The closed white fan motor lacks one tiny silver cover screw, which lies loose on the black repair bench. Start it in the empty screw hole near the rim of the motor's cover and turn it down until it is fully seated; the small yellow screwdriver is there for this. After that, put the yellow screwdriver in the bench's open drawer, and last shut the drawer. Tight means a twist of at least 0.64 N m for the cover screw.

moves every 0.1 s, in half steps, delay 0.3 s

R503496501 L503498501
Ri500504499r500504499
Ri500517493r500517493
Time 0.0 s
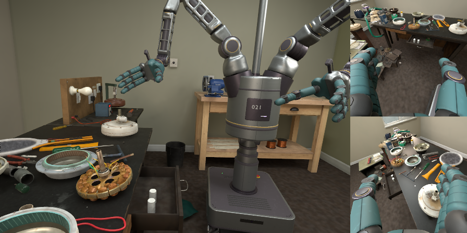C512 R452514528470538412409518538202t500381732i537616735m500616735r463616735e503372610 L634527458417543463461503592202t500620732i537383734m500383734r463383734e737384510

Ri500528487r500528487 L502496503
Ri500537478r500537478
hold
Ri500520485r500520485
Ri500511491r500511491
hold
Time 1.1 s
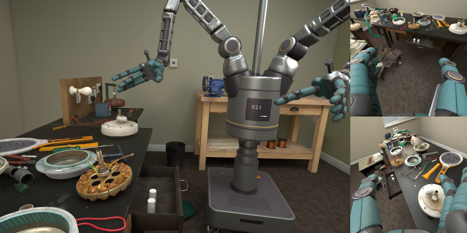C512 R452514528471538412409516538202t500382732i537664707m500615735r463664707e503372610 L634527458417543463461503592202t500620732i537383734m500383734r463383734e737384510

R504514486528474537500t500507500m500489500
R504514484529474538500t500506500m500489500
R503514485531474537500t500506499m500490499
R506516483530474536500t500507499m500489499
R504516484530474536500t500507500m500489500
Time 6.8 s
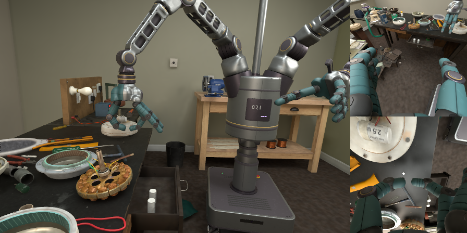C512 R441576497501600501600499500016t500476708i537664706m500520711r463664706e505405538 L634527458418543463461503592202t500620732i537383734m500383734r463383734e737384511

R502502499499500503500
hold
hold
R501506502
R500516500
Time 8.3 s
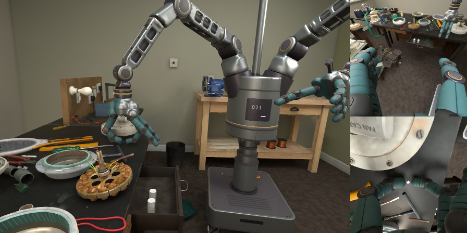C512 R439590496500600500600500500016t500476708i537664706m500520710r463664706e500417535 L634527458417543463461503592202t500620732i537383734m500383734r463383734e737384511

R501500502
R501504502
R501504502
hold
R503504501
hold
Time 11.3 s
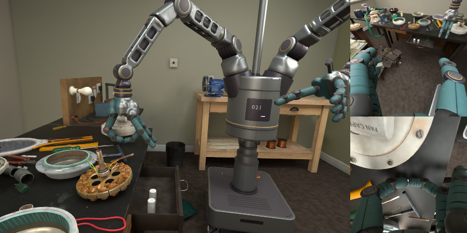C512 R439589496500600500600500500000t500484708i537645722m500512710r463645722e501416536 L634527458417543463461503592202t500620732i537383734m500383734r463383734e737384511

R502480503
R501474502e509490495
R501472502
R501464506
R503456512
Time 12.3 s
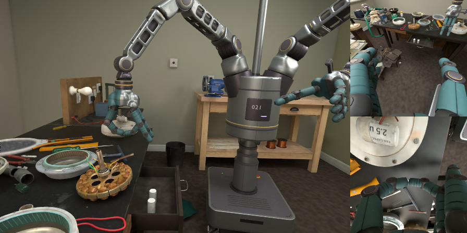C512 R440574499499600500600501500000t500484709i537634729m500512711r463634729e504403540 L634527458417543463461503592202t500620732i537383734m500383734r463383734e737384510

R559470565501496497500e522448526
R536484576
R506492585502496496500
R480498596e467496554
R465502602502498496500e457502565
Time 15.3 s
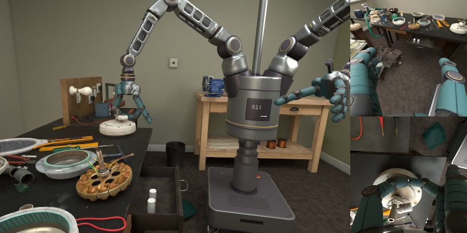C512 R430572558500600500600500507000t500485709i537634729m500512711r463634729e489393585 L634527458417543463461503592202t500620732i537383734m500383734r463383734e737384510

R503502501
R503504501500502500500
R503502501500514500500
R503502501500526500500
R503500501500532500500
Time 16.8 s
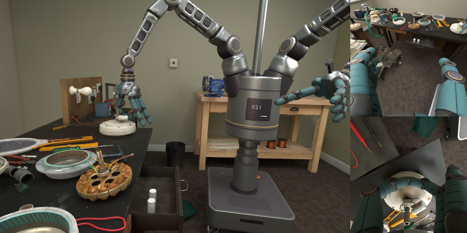C512 R430573558500600500587500451000t500484708i537634729m500513711r463634729e490393579 L634527458417543463461503592202t500620732i537383734m500383734r463383734e737384510

Rt500503498i500506496m500494498r500506496
Rt500501499i500502499m500498499r500502499
Rt500499500i500501500m500501500r500501500
Rt500498500
R501498502t500497500m500502500
Rt500496500i500499500m500503500r500499500
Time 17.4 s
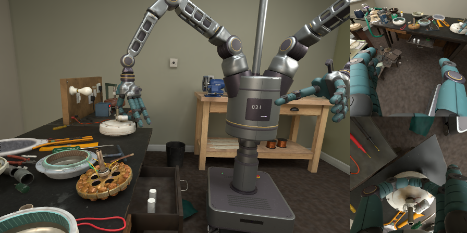C512 R430573558500600500586500449000t500485708i537635729m500513710r463635729e490393579 L634527458417543463461503592202t500620732i537383734m500383734r463383734e737384510

Rt500494500i500510494m500507500r500510494
Rt500490500i500518488m500512500r500518488
Rt500492500m500509500
Ri500518486r500518486
Rm500501500
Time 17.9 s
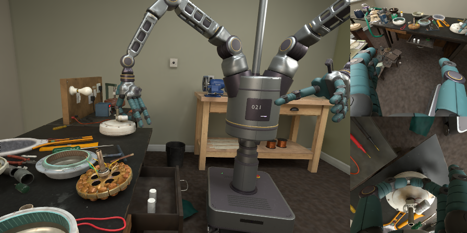C512 R430574558500600500586500449018t500476708i537646721m500522710r463646721e490394579 L634527458417543463461503592202t500620732i537383734m500383734r463383734e737384510

R501496502i500511490r500511490
Rr500506494
R501494502i500504496r500504496
R503490501i500506494r500506494
R503480501i500506494r500506494
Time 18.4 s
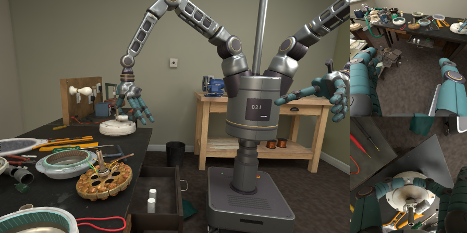C512 R430573558500600500586500449024t500473708i537658712m500525710r463658712e490394579 L634527458417543463461503592202t500620732i537383734m500383734r463383734e737384510

R504472502i500506494r500506494
R501478502
R501490502i500507494r500507494
hold
hold
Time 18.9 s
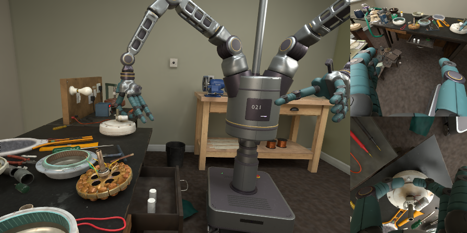C512 R430570558500600500586500449024t500472708i537658712m500525710r463658712e492391579 L634527458417543463461503592202t500620732i537383734m500383734r463383734e738384510

R503470501t500497500i500503497m500503500r500503497
R503444501t500491500m500508500
R503430494501508502500t500487503m500514504
R506440487500516500500m500511504
R508460470500528500500t500493503
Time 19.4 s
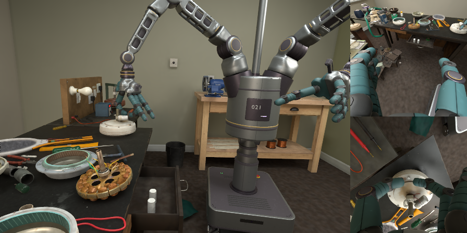C512 R430565558500600500586500449029t500470708i537664707m500528710r463664707e494387580 L633527458417543463461503592202t500620732i537383734m500383734r463383734e737384510

R509478460499536498500e515498459
R509488453502540499500e515504450
R509488453502542499500t500499500e514506452
R510486454502542499500t500500499
R511488456500540500500
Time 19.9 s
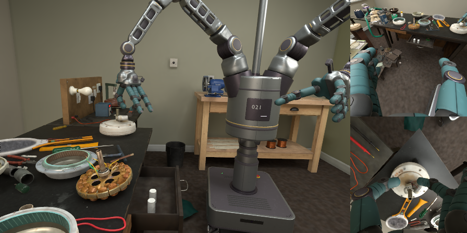C512 R432556548500600500567500425051t500459711i537664706m500538714r463664706e499382575 L634527458417543463461503592202t500620732i537383734m500383734r463383734e737384510

R511490459500534500500t500500501
R509490464500530500500
R506490471500524500500
R506492478500518500500 L501496502
R504494491
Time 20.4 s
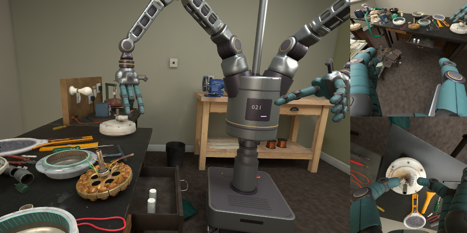C512 R434554539500600500540500408051t500459712i537664706m500538714r463664706e503383566 L634527458418543463461503592202t500620732i537383734m500383734r463383734e737384511

R503496498498502501500
hold
hold
R501518502
R500540500
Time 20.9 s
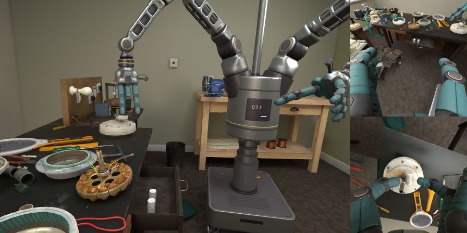C512 R434553535500600500532500405051t500459712i537664706m500538714r463664706e504383563 L634526458417543463461503592202t500620732i537383734m500383734r463383734e737384511

R500556500
R499552498500502500500
R501540497501508502500
R501522495499512503500
R500506493499520503500
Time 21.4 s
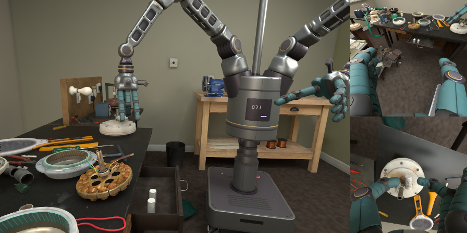C512 R434564535501600500532500405051t500459712i537664706m500538714r463664706e500390561 L634527458417543463461503592202t500620732i537383734m500383734r463383734e737384511

R498502489498526501500
R497502488498530501500t500498501
R495500487498530501500
R495500487498530501500
R493500488500532500500
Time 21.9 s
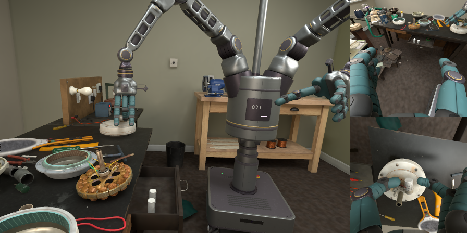C512 R433567533500600501512501401050t500460711i537664706m500538714r463664706e500393556 L634526458417543463461503592202t500620732i537383734m500383734r463383734e737384511

R491500489497530499500t500497501
R492500491497526499500
R492498495498524501500
R494498494498520501500e504512479
R494498497498518501500e503512482
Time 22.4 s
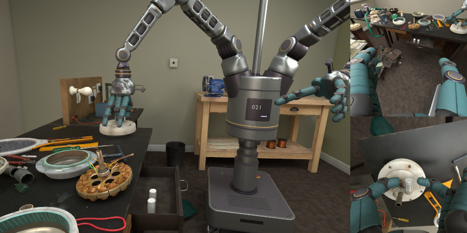C512 R431567529501600501484501401051t500459710i537664706m500538714r463664706e501396552 L634527458417543463461503592202t500620732i537383734m500383734r463383734e737384511

R494496494498518501500t500499500
R496482498500514500500t500500499
R498464501500510500500t500501498
R502440503t500501500
R505428504t500501501
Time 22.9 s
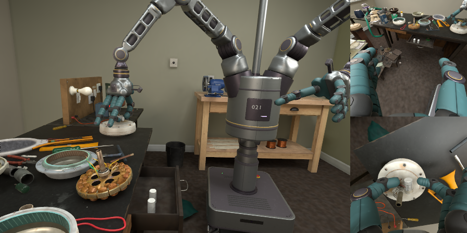C512 R429566527501600501467501406052t500458710i537664706m500538714r463664706e502397548 L634527458417543463461503592202t500620732i537383734m500383734r463383734e737384511

R504430502t500500502
R504444502t500500502
R503468501t500500501
hold
hold
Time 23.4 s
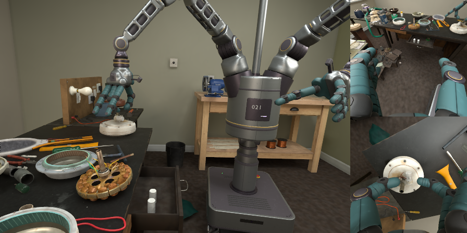C512 R429551527500600500465500406051t500459711i537664706m500538714r463664706e507387552 L634526458417543463461503592202t500620732i537383734m500383734r463383734e738384511

R501498502500500500500
hold
hold
Li500492497r500492497
Li500476489r500476489
Li500470485r500470485
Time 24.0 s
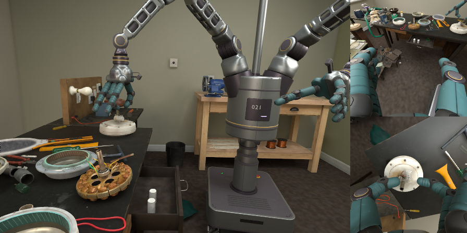C512 R429550527500600500465500406051t500459711i537664706m500538714r463664706e507387552 L634526458417543463461503592202t500620732i537383734m500383734r463383734e737384511

Li500470482r500470482
Li500479486r500479486
Li500483487r500483487
Li500488491r500488491
hold
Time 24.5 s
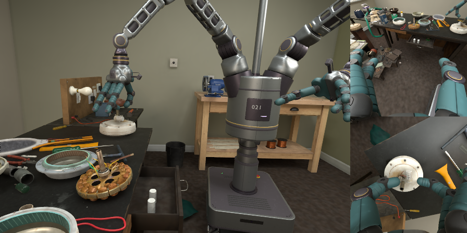C512 R429551527500600500465500406051t500459711i537664706m500538714r463664706e507387552 L634526458417543463461503592202t500619732i537345714m500383734r463345714e737384511

R499492503t500504496m500498496 L499498503501500502500t500497500m500503500
R489472504t500509496m500492496 L482494506508502505500t500491500m500509500
R474456506t500512497m500489497 L462492511512504509500t500488500m500512500
R453458511501502506500m500490499 L444488512519504512500t500489500m500511500
R435476515503502512500m500495500 L435488515523504515500t500492500m500511500
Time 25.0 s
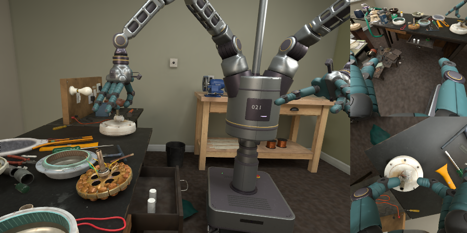C512 R427547528500600500465500406042t500464709i537664706m500534711r463664706e507386553 L631526459416542465462499592196t500614732i537336707m500389735r463336707e737385510

R418498518505502520500t500501500m500500499 L425488519525506515500t500493500m500511500
R409516523505502525500t500501499i500497503m500499499r500497503 L423488520526508517500t500494500m500511500
R406524525506502526500t500499500i500499500m500498500r500499500 L421486519525506518500t500494499m500511499
R405522523506502529500m500500501 L419486520526506520500t500493499m500511500
R405520523507502531500t500501500i500498501m500497500r500498501e492548463 L419488520527506519500t500492499m500512500
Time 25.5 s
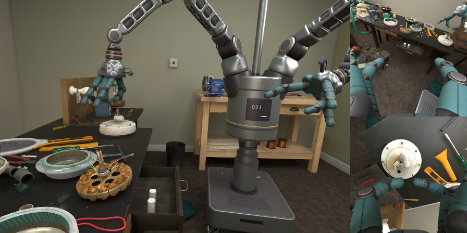C512 R409546532489599503464499407028t500471708i537664707m500527710r463664707e505390552 L614524463410538477467476591168t500602733i537336707m500405735r463336707e732389504

R405520523507500531500t500502500i500502498m500498500r500502498e491554461 L421490519527508519500t500492500m500513501
R405522523505500532500t500501499i500501500r500501500e489560462 L421492519526508517500t500491500m500512500
R403522525505502532500t500503499i500496504m500496498r500496504e487564466 L419494520526506517500t500491500m500512500
R405522523505502532500t500501500i500501500m500499500r500501500e485570467 L417498521526506517500t500491500m500511500
R404522522507500531500t500501500i500497503m500497499r500497503e485578467 L419500520527508519500t500490500m500512500
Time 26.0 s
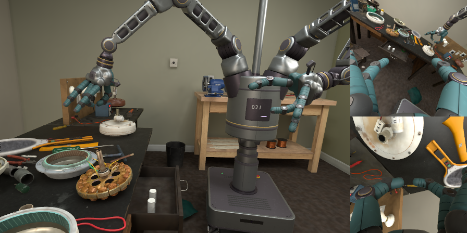C512 R383553538467594509463496407025t500472708i537663707m500524710r463663707e501403545 L592522468404527492479449583140t500592732i537336707m500423735r463336707e724399493

R405522523507500531500t500500501i500503497m500502502r500503497e485588467 L419502520527508519500t500490500m500512500
R404522522505500532500m500502501e486594469 L418506518526508517500t500490500m500512500
R404522522505500532500m500502501e487602473 L417508521525508515500t500490500m500512500
R404522522505500532500e489612477 L419508520525508515500t500490500m500512500
R405524523505500532500e489626481 L419512520528508516500t500490500m500512500
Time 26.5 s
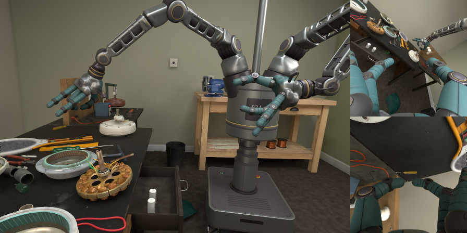C512 R354560545444582516462492408023t500472708i537663707m500524710r463663707e496423539 L567522474401511507496425566107t500577732i537336707m500442735r463336707e712415482

R408524521504500530500e491634489 L419512520528508516500t500489500m500512500
R422526518504498526500 L421512519525506515500t500488500m500513500
R439532515503498521500 L425512519524506514500t500488500m500513500
R457540514502498515500 L431508517523506512500t500488500m500513500
R468548512 L441508514519504509500t500488500m500506500
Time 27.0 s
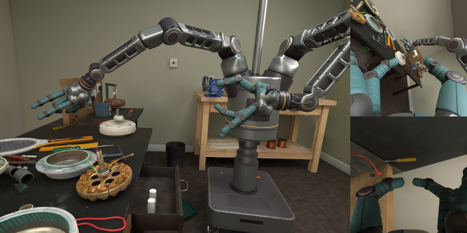C512 R330568551429568520462487408023t500472708i537664706m500524710r463664706e491452538 L545525480402494517513411545074t500562732i537336707m500460735r463336707e696436474

R477546511501496506500 L453506514514502508500t500488500m500505500
R484538512 L467506510511502507500t500488500
R494520506 L482500506506500503500t500488500
R499502503 L497498502t500487500
Lt500488500
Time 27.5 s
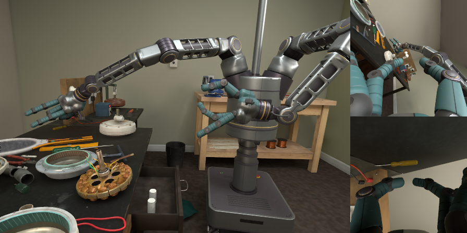C512 R323579554426565521463487408023t500472708i537664706m500524710r463664706e487472545 L532527483404484520522407530049t500547732i537336707m500470735r463336707e683452472

Lt500495498i500502501m500510497r500502501
Lt500498500i500500499m500500499r500500499
Lt500497499i500500499m500503499r500500499
L503494501t500497501i500498498m500495502r500498498
R504494502 Lm500497501
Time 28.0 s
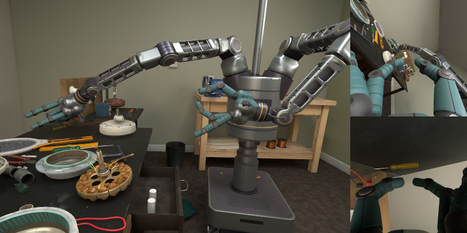C512 R322580554426564520464487408023t500472708i537664706m500524710r463664706e487474546 L531528483403483520522407529030t500534731i537338708m500476733r463338708e683452472

Li500499500r500499500
hold
hold
R502508508499502498500
R502522511
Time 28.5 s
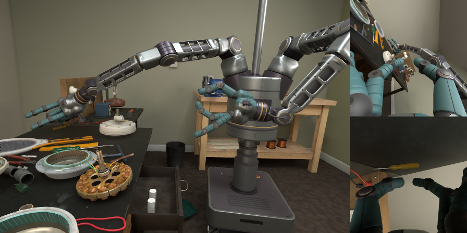C512 R322580554426564520464487408023t500472708i537664706m500524710r463664706e487473546 L532527483403484519522407529032t500532732i537335706m500472734r463335706e683452472

R503528512499500498500
R503522505
R505516504
R503512501
R503504501
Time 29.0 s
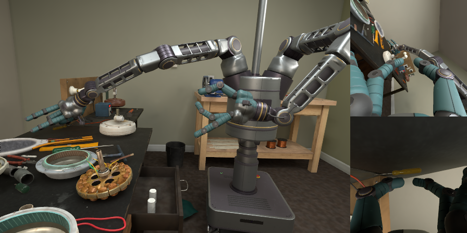C512 R322587556427565520463487408023t500472708i537664706m500524710r463664706e486479549 L531527483403484519522407529032t500532732i537335706m500471734r463335706e683452472

hold
R504494502
hold
hold
hold
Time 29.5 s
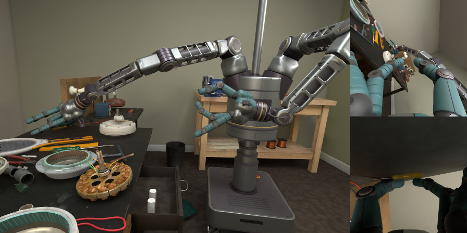C512 R322588555427565520463487408023t500472708i537664706m500524710r463664706e486481551 L531527483403484520522407529032t500532732i537335706m500471734r463335706e683452472

R504492502
hold
R505492501
hold
hold
hold
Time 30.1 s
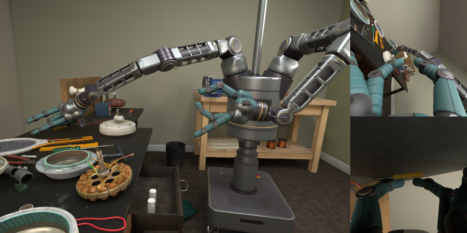C512 R322588556427565520463487408023t500472708i537664706m500524710r463664706e486481550 L531527483403484520522407529032t500532732i537335706m500471734r463335706e683452472

R510494501499500494500
R519494496497500490500
R526490489496498489500
R533492481496498486500
R533492478495500484500
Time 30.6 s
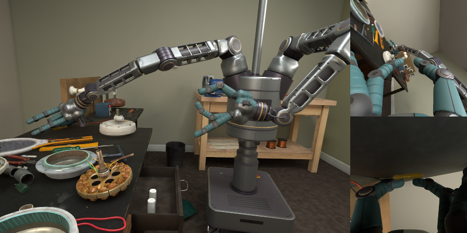C512 R324588555429567519463487408023t500472708i537664706m500524710r463664706e485478550 L531527483403484520522407529032t500532732i537335706m500471734r463335706e683452472

R536494479495500484500
R534496480497500483500
R535496477497498483500
R535494477495500484500
R536494479495500484500
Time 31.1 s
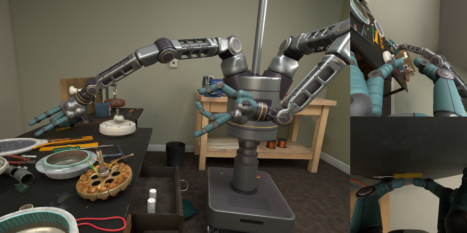C512 R332589549437576516463489408023t500472708i537664706m500524710r463664706e485468548 L531527483403483520522407529032t500532732i537335706m500471734r463335706e683452472

R536494479495500484500
R532492479496498486500
R520478486497500490500
R510464494498500492500
R502454503
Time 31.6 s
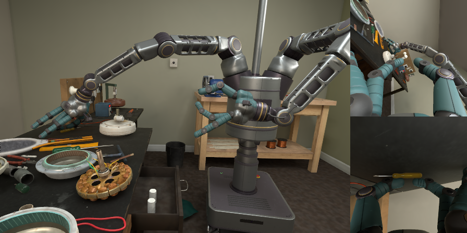C512 R341589542446583513463491408023t500472708i537664706m500524710r463664706e484461548 L531527483403483520522407529032t500532732i537335706m500471734r463335706e683452472

R499452505
R500468504
hold
hold
hold
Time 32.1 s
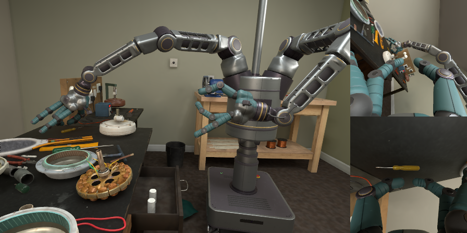C512 R341580541449585512463491408023t500472708i537664706m500524710r463664706e484453549 L532527483403483520522407529032t500532732i537335706m500471734r463335706e683452472

hold
L504494502
R504492502496506500500t500499500m500502500 L498496504
R505490501489514497500 L487496505
R510488501482522497500 L479496508
R513488502475530496500t500499500 L478496506502500499500
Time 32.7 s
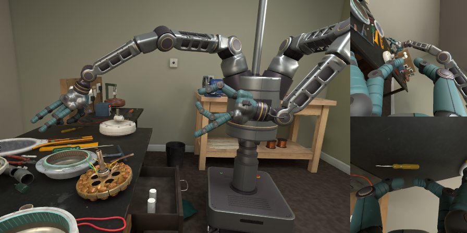C512 R341580541449585512463491408023t500472708i537664706m500524711r463664706e484453549 L532527483403484519522407529032t500532732i537335706m500471734r463335706e683452472

R515486503470536497500 L478496506
R514484504469536495500 L477496509
R516486504468536493500 L471496510502500499500
R515486505468536493500e489494520 L468498509
R515486503468536493500 L466498509
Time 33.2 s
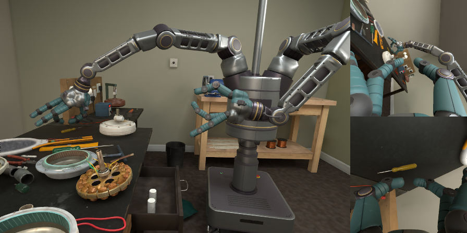C512 R344578541454589506438473427026t500472708i537664706m500526711r463664706e483448552 L525527484403484520522407528032t500532732i537335706m500471734r463336706e678453473

R517488502468536493500 L466498509502498499500
R514488504470536492500 L464496510
R513492506472534491500 L467496510502498499500
R512494505475532489500 L468496509
R512498505475532489500 L470498508502500499500
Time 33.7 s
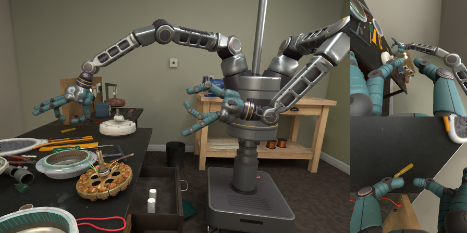C512 R347576541459591495416460462026t500472708i537664706m500526711r463664706e481441556 L515528486403484520521406527032t500532732i537335706m500471734r463335706e671455473

R511498503478532490500 L470498508502500499500
R511502507478532490500 L470496508
R512502505477530488500 L473496509502498499500
R511502507477530488500 L477494509
R510500506478530490500 L481496507
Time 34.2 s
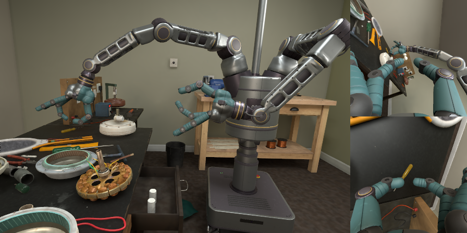C512 R350576541464593487407464498026t500472708i537664706m500526711r463664706e479440561 L506528488403484520521406525032t500532732i537335706m500471734r463336706e665457474

R509500504478530490500 L484496505502500499500
R509500504481526491500 L486498504
R508500505484520493500 L485498506
R506498503488512495500 L488496507
hold
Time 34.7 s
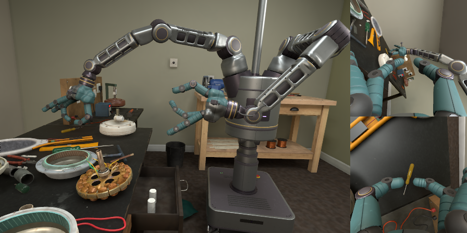C512 R352578541468593479407475528026t500472708i537664706m500526711r463664706e477441566 L501528489403484519521405524032t500532732i537336706m500471734r463336706e661459475

hold
hold
hold
hold
R502498503
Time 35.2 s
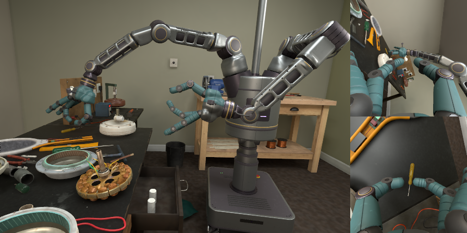C512 R352578541469592475409480537026t500472708i537664706m500526711r463664706e476441568 L499528490403484519520405524032t500532732i537336706m500471734r463336706e659459475

hold
hold
L502496503
hold
R501496502
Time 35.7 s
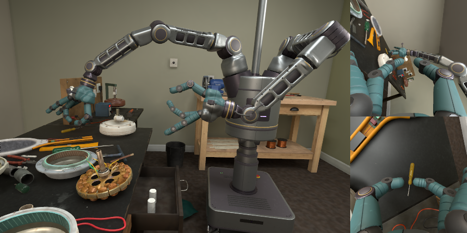C512 R352579542469592475409480537026t500472708i537664706m500526711r463664706e476441568 L499528490403484519520405524032t500532732i537336706m500471734r463336706e659459475

R494508506
R484520509
R481526511
R482524508
R490518506 L504494502500500500500
R497512502
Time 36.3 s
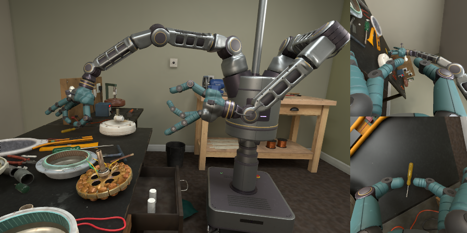C512 R349583543470592476409480536026t500472708i537664706m500526711r463664706e475449570 L499528490403484519520405524032t500532732i537336706m500471734r463336706e659459475

R501512502
R502512503 L503496501
R504508502
R503500501
hold
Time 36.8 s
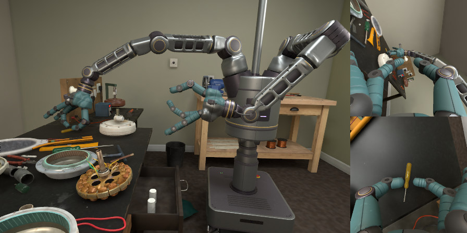C512 R348588543470592475409480537026t500472708i537664706m500526711r463664706e474456572 L499528490403484519520405524032t500532732i537336706m500471734r463336706e660458475

hold
R504498502
R504500502t500499501
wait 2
Rt500504501m500495500
hold
